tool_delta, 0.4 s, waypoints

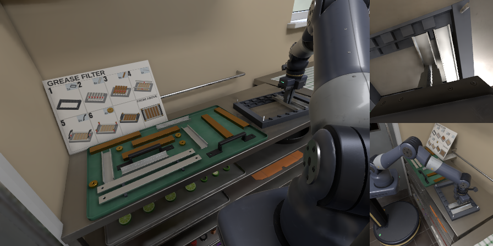R 448 391 753, -1 100 4, 95 0 33, 7. Base. Camera 417, -5 52 85, 99 10 0

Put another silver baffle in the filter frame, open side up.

R501500505500495500503 B500500500
